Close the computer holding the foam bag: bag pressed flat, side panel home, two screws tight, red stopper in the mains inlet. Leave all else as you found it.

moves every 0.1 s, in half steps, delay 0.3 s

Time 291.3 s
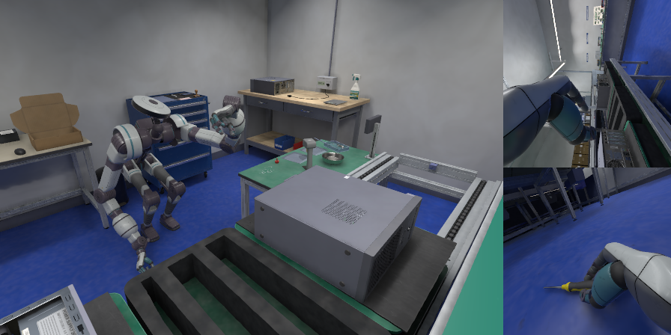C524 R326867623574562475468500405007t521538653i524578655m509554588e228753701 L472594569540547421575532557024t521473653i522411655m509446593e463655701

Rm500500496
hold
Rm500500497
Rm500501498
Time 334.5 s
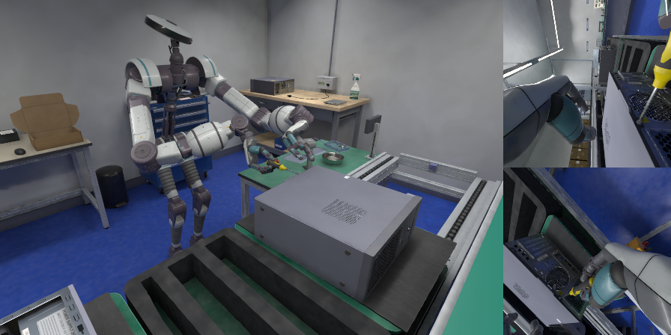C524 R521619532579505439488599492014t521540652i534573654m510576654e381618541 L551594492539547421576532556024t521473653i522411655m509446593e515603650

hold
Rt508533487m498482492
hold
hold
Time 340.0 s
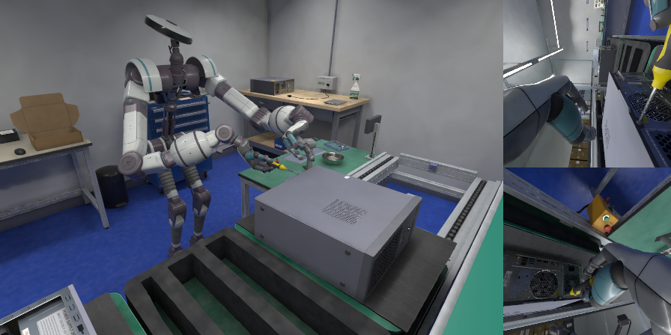C524 R521619531579495439533587537013t521541652i534573653m507575654e366630547 L551594492539547421576532556024t521473653i522411655m509446593e515603650

R499500502t508533486i496479492m500485492
R497500505t503532487i496477491m501487493
R494500508t500531487m501489494
R490500511t498531488
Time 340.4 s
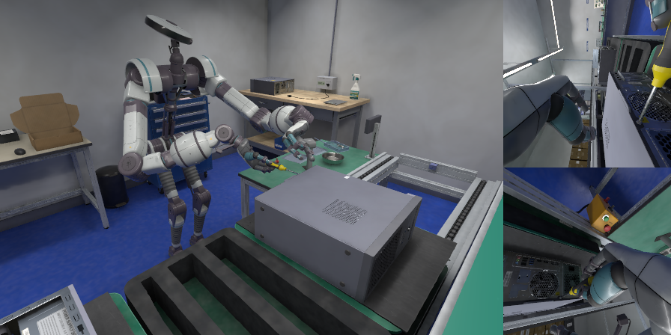C524 R520619531579495439534587537011t532542652i533577654m507570652e366630548 L551594492539547421576532556024t521473653i522411655m509446593e515603650

hold
Rt496531487m499490494
hold
R500500500t495531487
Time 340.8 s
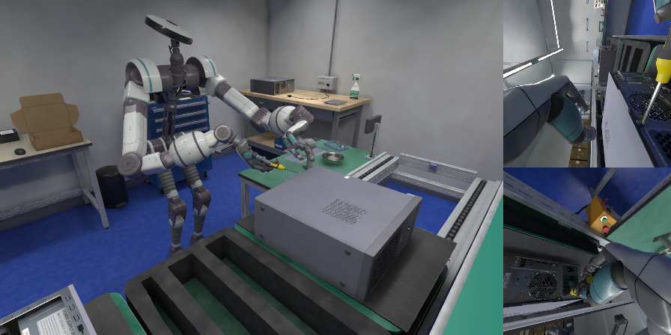C524 R519619533579495439534587537011t533542653i533577655m508570652e365631548 L551594492539547421576532556024t521473653i522411655m509446593e515603650

hold
Rt495531487i497477491m501490495
hold
Rt494531487
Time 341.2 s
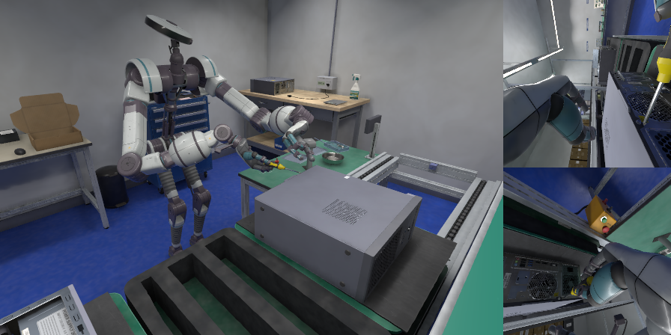C524 R519619533579495439533587537011t531542653i533577654m507570652e364631548 L551594492539547421576532556024t521473653i522411655m509446593e515603650

Rt493528488i497481493m500490495
Rt492524491i497483494m500492496
Rt493521492i497484495m500492496
Rt494519493i497486495m500492496
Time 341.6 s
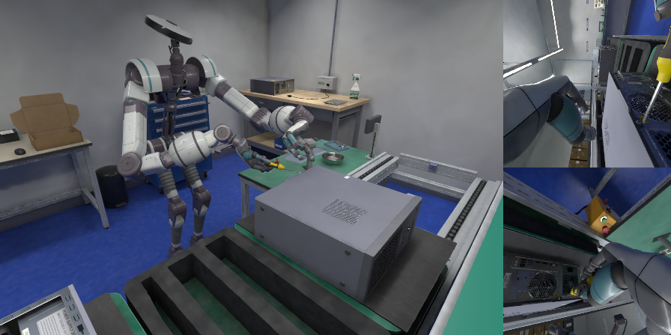C524 R519619533579495439533587537012t528542653i534576654m509572653e364631548 L551594492539547421576532556024t521473653i522411655m509446593e515603650

Rt496518494i497487496m500491496
Rt497518495m500491497
Rt498517495m500492497
Ri497490496
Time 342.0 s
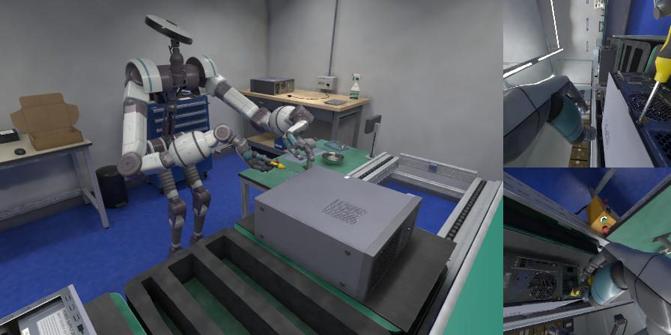C524 R519619533579495439533587537014t523540653i534574654m509575653e364631548 L551594492539547421576532556024t521473653i522411655m509446593e515603650

Rt500517494
R497500503t500518494 L499500504
R482500517t500519493i498489496m500491496 L497498521
R464500538 L495496545
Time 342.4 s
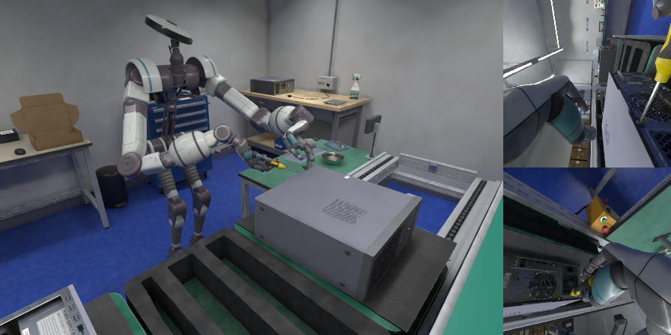C524 R519619533579495439533587537014t521540653i534573654m509575654e364631548 L551594492539547421576532556024t521473653i522411655m509446593e515603650

R446502562498498507500m500491497 L494490572
R434506579497498513500e463512509 L492488591
R431510586497496519500e471510509 L493488599
R434516589496494524500 L491492600
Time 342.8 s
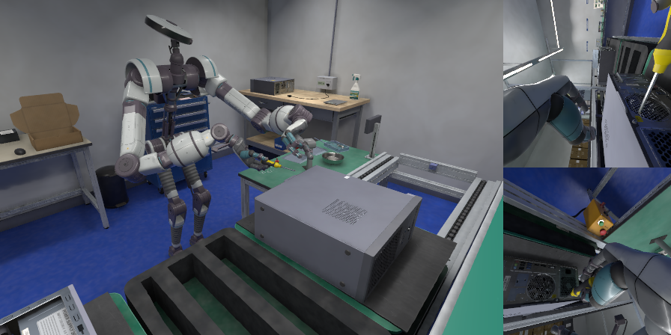C524 R512620540580497440532587537014t521540653i534573654m509575653e359632549 L550593501539547421576531556024t521473653i522411655m509446593e518606659

R438516586494494526500 L488494596
R438518586495494528500 L483500593
R436518587495494528500e512506505 L474510591502502500500
R436518589495494528500e518510512 L468518591504504499500
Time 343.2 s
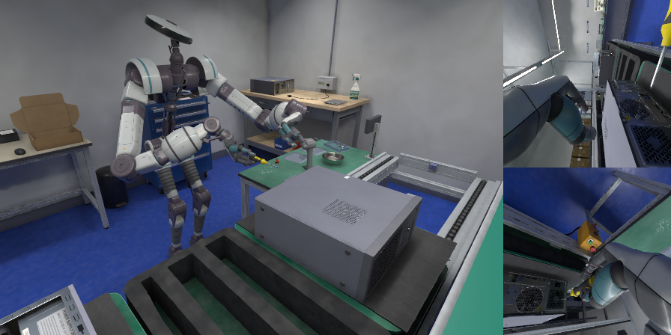C524 R498623559582508443516592535014t521540652i534573654m509575654e355633550 L548591522539547421576531557024t521473653i522411655m509446593e523611679

R441518592495494528500e529514515 L463522588503504497500
R448514594493492529500t501519494e544514520 L460522585503504497500
R464518600492492527500 L457530583
R479516604494492524500 L459528583504504499500
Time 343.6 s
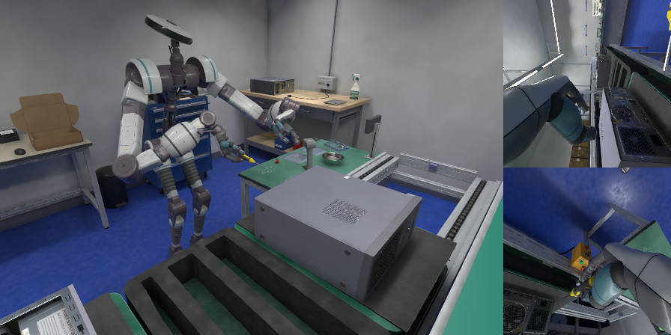C524 R484627578582522447495595532014t521540652i534573654m509575654e357635551 L541594541539547421577529556024t521473653i522411655m509446593e524615698

R487516609494490524500 L460528585503504497500
R488514606493490522500 L461526582503504497500
R487510586494494518500 L468522566
R489506563497496513500e554504525 L475514546502502500500
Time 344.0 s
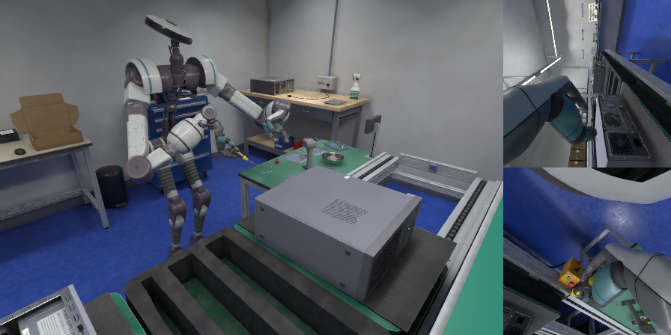C524 R478631600581533452477594526014t521540653i534573654m509575654e371639558 L532600558539548422579526555024t521473653i522411655m509446593e522618717

R490504550498496509500e560462478 L480512534502502500500
R491504546498496509500e580424442 L482514534502502500500
R488502549497494511500e597400434 L483514537502502500500
R482502556497494513500e608390447 L479516547502502500500
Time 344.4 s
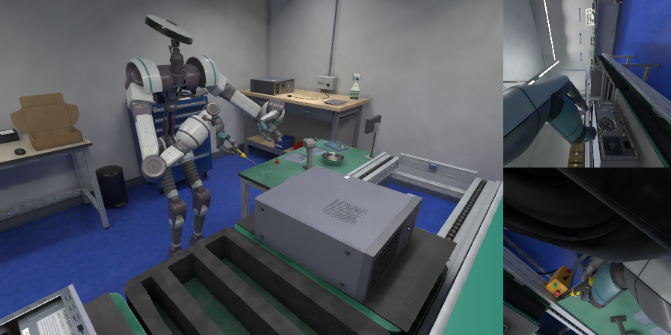C524 R475633615580539454467592521014t521540653i534573654m509575654e384638562 L526603570538549422580525555024t521473653i522411655m509446593e520618730

R477502564498494515500e614390469 L475514554501502498500
R473502565498494517500e612404492 L471518557
R473500563498492517500e604418510 L473516555502502500500
R475502556498494515500e590432520 L477514547504502499500
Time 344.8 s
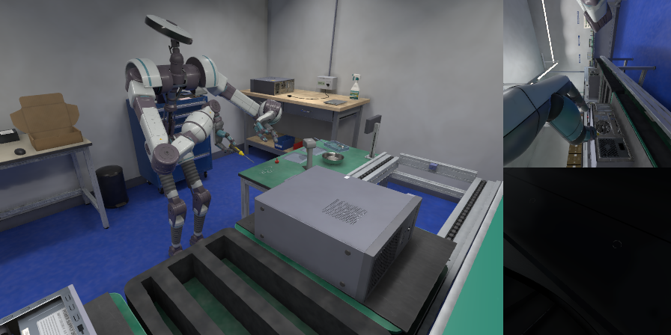C524 R471634626579544456460590517014t521540653i534573654m509575654e406616551 L522606579538550422581523554024t521473653i522411655m509446593e518616741

R485502545499496513500e571444521 L482510536
R492502531500498508500e548458517 L488508524
Re525478508 L494506510500502500500
R499500504500498502500
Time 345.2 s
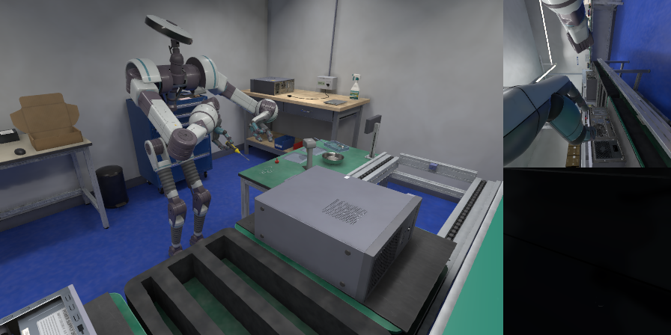C524 R466634638576550458451586513014t521540653i534573654m509575654e425602555 L517609589538551422582521554024t521473653i522411655m509446593e516613752

L500502498
Rt502519494
hold
hold
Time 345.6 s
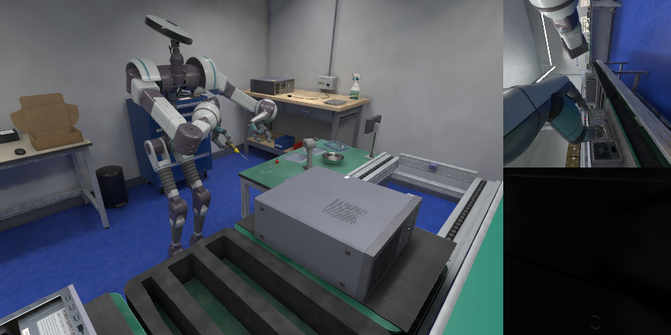C524 R465635640576551459449585512014t521540653i534573654m509575654e428599556 L516610590537550422582521553024t521473653i522411655m509446593e516612754

hold
B500502500
B500504500
B500506500
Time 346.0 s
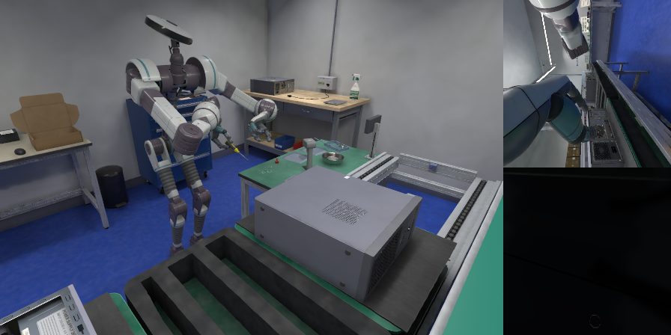C524 R465635640576551459449585512014t522540653i534573654m509575654e428599556 L516610590537550422582521553024t521473653i522411655m509446593e516612754

B500508500
B499510500
B499511500
B500512500
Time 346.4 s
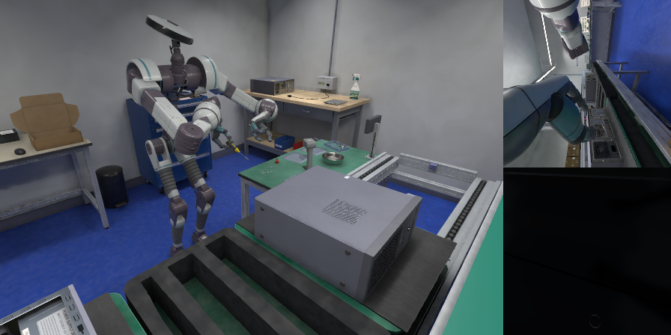C524 R467635642576551459449585512014t522540653i534573654m509575654e430599557 L517610592537551422582521553024t521473653i522411655m509446593e517612755

B500514500
B499516500
R502500500 B499518500
B499520500
